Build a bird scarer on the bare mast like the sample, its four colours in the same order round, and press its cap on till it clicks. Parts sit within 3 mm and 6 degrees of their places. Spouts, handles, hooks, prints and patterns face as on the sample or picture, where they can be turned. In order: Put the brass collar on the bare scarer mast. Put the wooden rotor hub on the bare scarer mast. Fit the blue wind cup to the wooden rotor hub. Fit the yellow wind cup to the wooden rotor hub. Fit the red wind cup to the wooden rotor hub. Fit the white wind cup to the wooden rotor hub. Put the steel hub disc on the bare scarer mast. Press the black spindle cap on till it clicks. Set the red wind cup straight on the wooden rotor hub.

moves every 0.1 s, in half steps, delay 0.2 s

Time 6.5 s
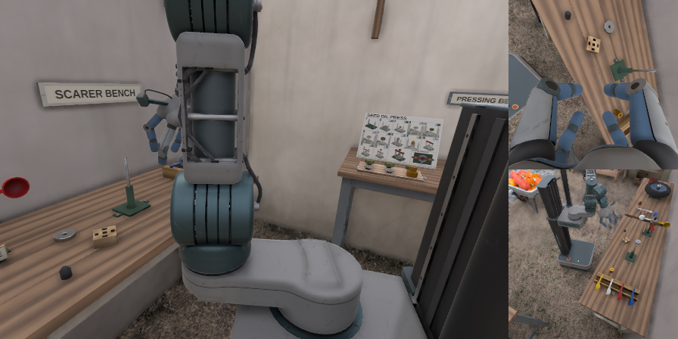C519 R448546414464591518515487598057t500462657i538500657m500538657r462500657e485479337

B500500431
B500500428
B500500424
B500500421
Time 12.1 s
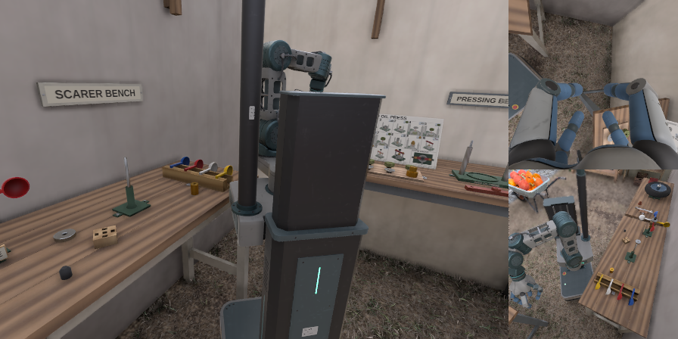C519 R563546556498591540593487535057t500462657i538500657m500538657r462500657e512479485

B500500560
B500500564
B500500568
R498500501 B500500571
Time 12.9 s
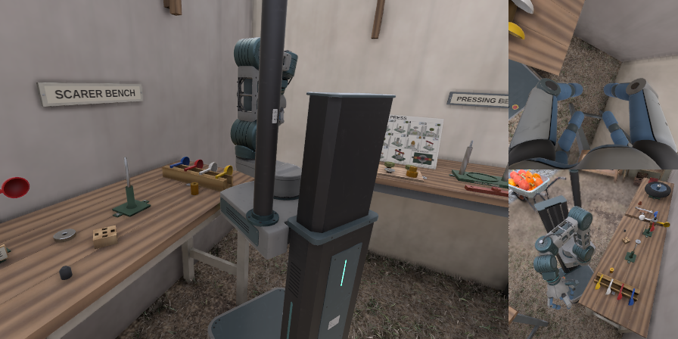C519 R513546558482591536572487568057t500462657i538500657m500538657r462500657e493479472

B500500583
B500500583
B500500584
B500500584
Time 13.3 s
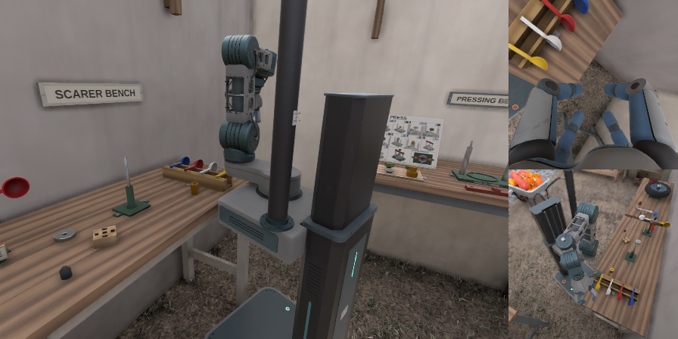C519 R482546548474591531552487584057t500462657i538500657m500538657r462500657e485479460

B500500583
B500500582
B500500581
B500500579
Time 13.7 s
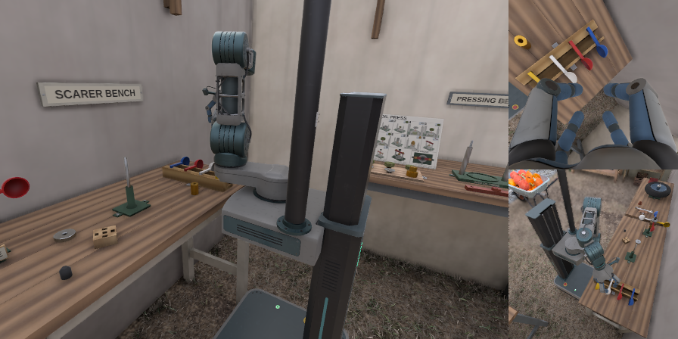C519 R454546531467591523529487595057t500462657i538500657m500538657r462500657e480479447

B500500576
B500500573
B500500570
B500500566
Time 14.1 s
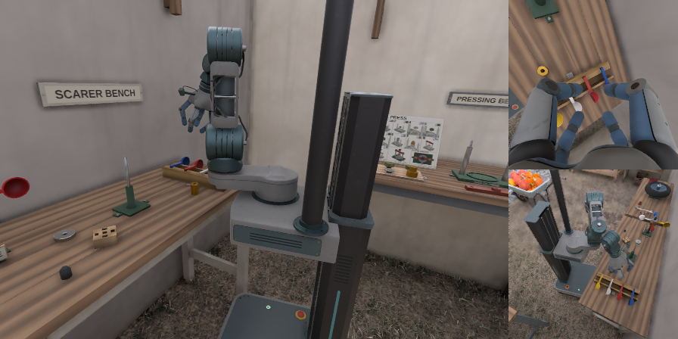C519 R433546509462591514506487599057t500462657i538500657m500538657r462500657e478479433

B500500562
B500500558
B500500553
R501500501 B500500548
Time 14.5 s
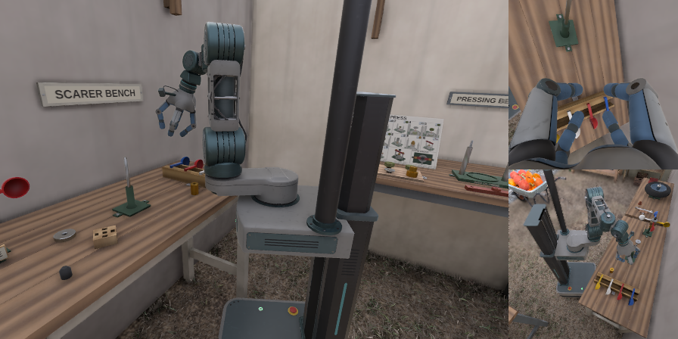C519 R419546488460591507486487598057t500462657i538500657m500538657r462500657e479479422

B500500543
B500500538
B500500532
B500500526
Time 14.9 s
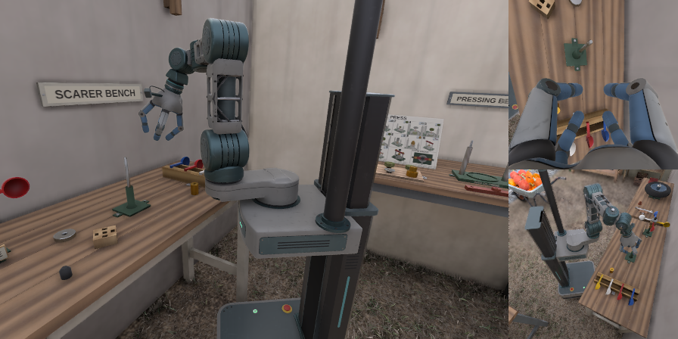C519 R413546471460591501472487595057t500462657i538500657m500538657r462500657e481479415

B500500520
B500500514
R501500502 B500500507
hold
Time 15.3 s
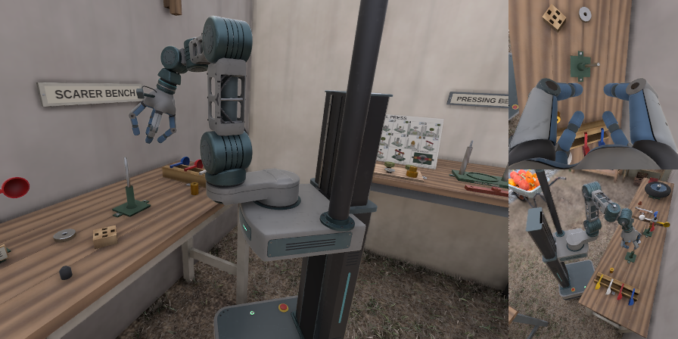C519 R410546461460591498464487593057t500462657i538500657m500538657r462500657e482479412

hold
hold
R514510508502502499500
R529524518506506499500
